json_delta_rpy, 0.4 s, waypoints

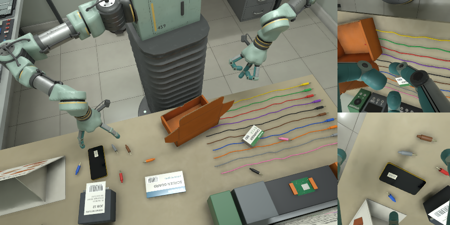R 338 -440 142, 0 0 -100, 99 -14 0, 142, tips 0 -82 147, 70 41 147, -71 41 147. L 382 186 205, 2 -31 -95, -41 87 -29, 9, tips 0 0 147, 17 -10 108, -17 -9 109. Base. Camera 815 -277 944, -47 14 -87, 40 91 -7

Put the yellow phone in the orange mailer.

{"right": {"position": {"x": 7.1, "y": -18.0, "z": -21.6}, "rotation": {"roll": 0.0, "pitch": 0.1, "yaw": 0.5}, "grip": 0.83, "thumb": {"thumb_x": 0.0, "thumb_y": 15.0, "thumb_z": -0.6}, "index": {"index_x": -15.0, "index_y": -8.5, "index_z": -0.5}, "middle": {"middle_x": 15.3, "middle_y": -8.6, "middle_z": -0.4}}, "left": {"position": {"x": -0.6, "y": 0.0, "z": 0.1}, "thumb": {"thumb_x": 0.0, "thumb_y": 0.2, "thumb_z": 0.7}, "index": {"index_x": -0.8, "index_y": -0.2, "index_z": 0.0}, "middle": {"middle_x": 0.1, "middle_y": 0.1, "middle_z": 0.3}}, "base": {"forward": 0.1, "left": 0.0, "turn_left": 0.0}}
